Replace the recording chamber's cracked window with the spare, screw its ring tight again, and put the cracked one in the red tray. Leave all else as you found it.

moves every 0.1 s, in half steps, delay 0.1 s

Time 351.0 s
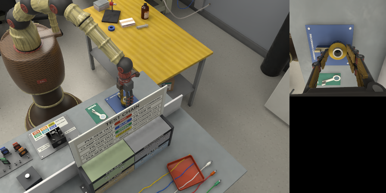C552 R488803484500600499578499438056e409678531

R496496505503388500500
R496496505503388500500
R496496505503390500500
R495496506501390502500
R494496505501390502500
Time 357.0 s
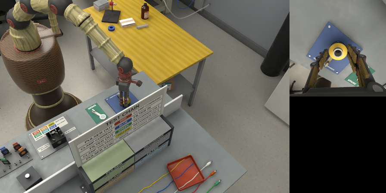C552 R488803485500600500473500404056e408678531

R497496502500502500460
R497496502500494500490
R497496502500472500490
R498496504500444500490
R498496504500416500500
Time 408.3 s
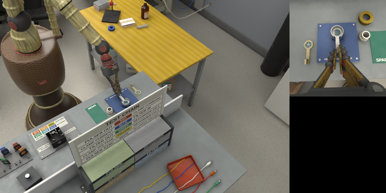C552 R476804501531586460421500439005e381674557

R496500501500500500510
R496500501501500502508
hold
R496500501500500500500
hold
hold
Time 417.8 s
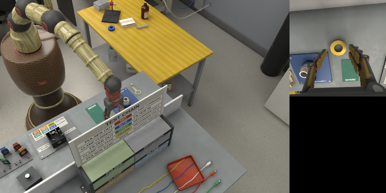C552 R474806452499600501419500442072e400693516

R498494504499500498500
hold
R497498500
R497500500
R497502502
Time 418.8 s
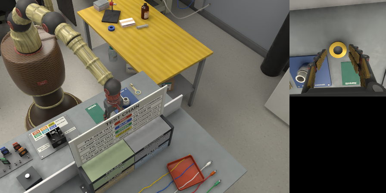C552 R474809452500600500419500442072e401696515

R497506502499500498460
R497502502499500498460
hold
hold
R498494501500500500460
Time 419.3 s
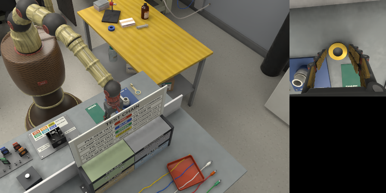C552 R474811452500600500419500442069e401696515

R498494501500500500460
R498496501500500500460
R496496501500500500490
R496496501500500500490
R497488502500500500490
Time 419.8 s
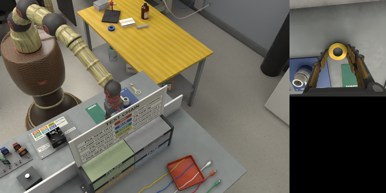C552 R474811452500600500419500442056e401696515

R497476502
R500456507
R504440519500498500500
R513436540500494500500
R522444563500490500500
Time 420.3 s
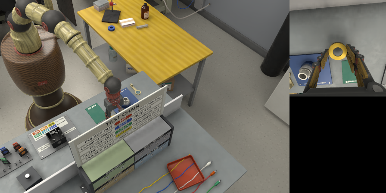C552 R475804454500600500419500442056e400692517

R529460580500488500500
R533474585500486500500
R532484583500486500500
R531492582503486500500
R525496571503488500500
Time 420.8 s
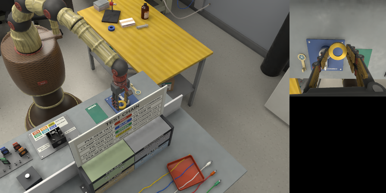C552 R484795476500600499427499432056e403682531

R517502550502492499500
R507508527
R500514510
R498512501500500500500
R498506501
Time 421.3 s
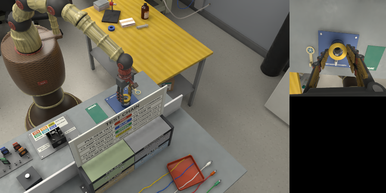C552 R488798485500600500430500428056e404683533

R498496501
hold
hold
Re503520498
hold
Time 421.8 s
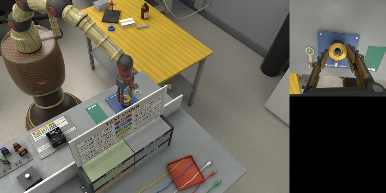C552 R488799485500600500430500428056e405684533

hold
hold
R497496502
R497498502
R498498501
R498500501
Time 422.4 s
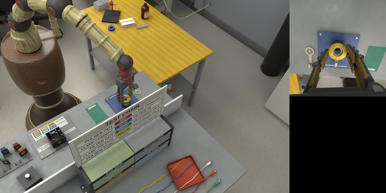C552 R488799485500600500430500428056e405684534

R498502501
R497506502
R497506502
R496504501
R498502501
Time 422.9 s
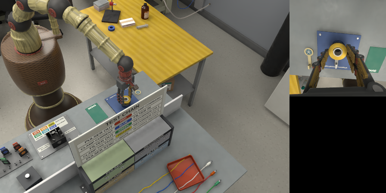C552 R488802485500600500430500428056e405685533

R498500501
hold
hold
R498500501500526500500
R497500502499558498500
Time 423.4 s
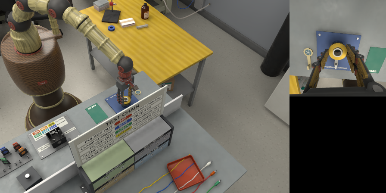C552 R488802485500600500429500430056e405686533

R497500502499584498500
R496500501500600500500
R496500501500610500500
R496500501500612500500
R494500502498612501500
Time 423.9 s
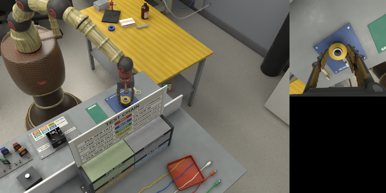C552 R488802485500600500400500507056e405685533

R494500502498612501500
R494500502498610501500
R494500502498610501500
R492500503498612501500
R492500503498612501500
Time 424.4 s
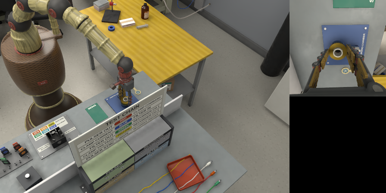C552 R488802485501600500454500589056e405685533

R492500503498610501500
R492500503498610501500
R494500505500610503500
R494500505500610503500
R492500506500612503500
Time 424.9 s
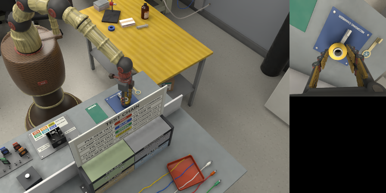C552 R488802484501600500551499586056e405685533

R492500506500612503500
R495500506500610503500
R495500506500610503500
R495500506500610503500
R495500506500610503500
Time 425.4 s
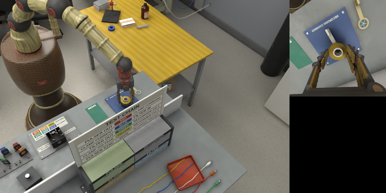C552 R488802484501600500600499501056e405684533

R495500506501612502500
R496500505501612502500
R498500507501610502500
R498500507501610502500
R499500506501610502500
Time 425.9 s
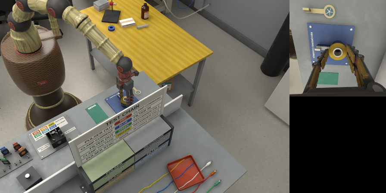C552 R488803485501600499553499415056e405684533

R498502504501608502510
R498502504501594502500
R498502504501572502500
R498502504501540502500
R497500502e500526497
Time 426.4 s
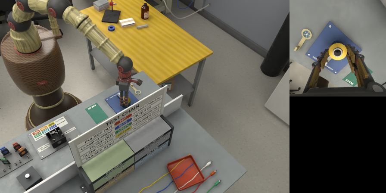C552 R488803485500600499474499403061e406685533

Re499522498
R496492501500500497500
hold
R496496501500500500500
hold
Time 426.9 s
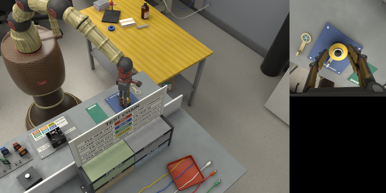C552 R488803485500600500472500404066e405685533

R498496501
hold
R497496502500496500500
R496496501500472500500
R497496500500444500500
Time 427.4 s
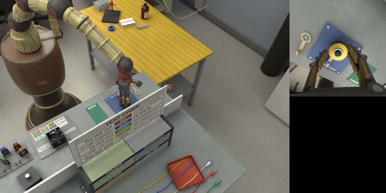C552 R488803485500600500475500403066e405685533

R498496501500418500500
R497496502502400499500
R497496502502392499500
R496496501500390500500
R496496501500390500500
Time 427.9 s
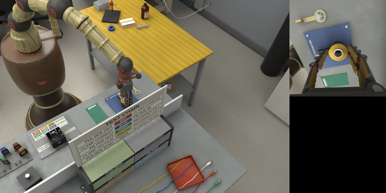C552 R488803485500600500564500423066e405685533

R497496502502390499500
R498494501502390499500
R497494500500390500500
R497496500500388500500
R497496502500388500500
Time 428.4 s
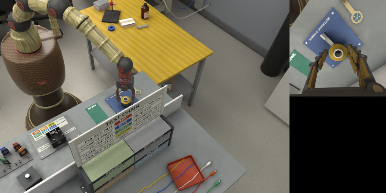C552 R488803485500600500600500504066e405685533

R497496502500390500500
R498496501500390500500
R497496500500390500500
R497496500500390500500
R496494501500390500500
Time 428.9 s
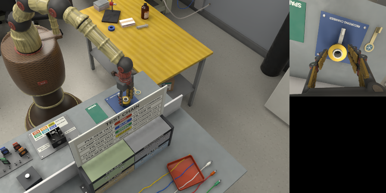C552 R488803485500600499540500592066e406685533

R497496502501390502500
R498496501501390502500
R498498501502390499500
R496496501502390499500
R496494501500390500500
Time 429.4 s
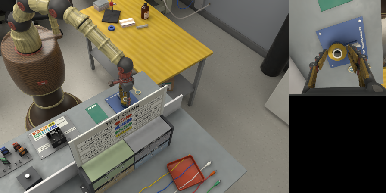C552 R488803485500600500443500582066e406685533

R497494502500390500500
R497496502502390499500
R497498502502390499500
R497496500500390500500
R498496501500388500500
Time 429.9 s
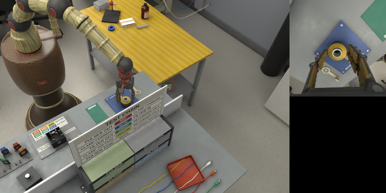C552 R488803485500600500400500495066e406685533

R498494501500392500460
R497496502502408499460
R496494501502428499460
R496496501500460500500
R498494501500486500500
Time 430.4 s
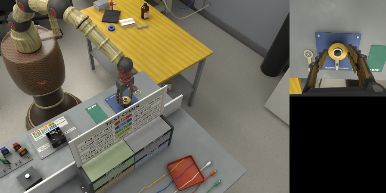C552 R488803485500600500430500429060e406684533

R498496501500498500460
R498496501499506498490
R498496501499528498490
R498496501500554500490
R497496500500582500500
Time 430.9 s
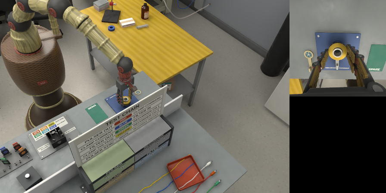C552 R488803485500600500417500443056e406684533

R497496500500602500500
R497496500498610501500
R496496501498610501500
R496496501498610501500
R494496499498610501500
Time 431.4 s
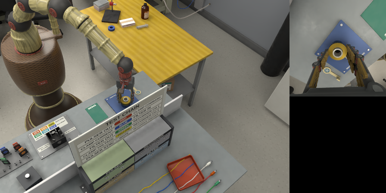C552 R488803485500600500407500537055e406684533

R493496500498610501500
R493496500498610501500
R491496502498610501500
R491496502498610501500
R492496503498612501500
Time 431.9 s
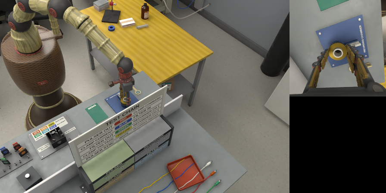C552 R488803485501600500483500598055e406684532

R491496504500612503500
R491496504500610503500
R491496504500610503500
R492496506500610503500
R492496506500610503500
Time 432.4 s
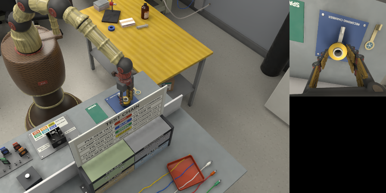C552 R488803484501600500575499566055e405684532

R493496508500610503500
R493496508500610503500
R493496508500610503500
R496496508501610502500
R496496508501610502500
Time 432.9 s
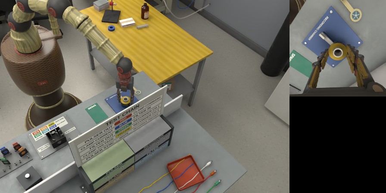C552 R488803484501600499596499471055e405683533

R496496508501610502500
R498496507501610502500
R498496507501610502500
R499496506501612502500
R499496506501608502511
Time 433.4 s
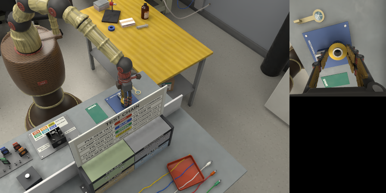C552 R487803485500600499525499403055e406684533

R499496506500592500500
R500496503500572500500
R500496503500540500500
R500496503500514500500
R497496502
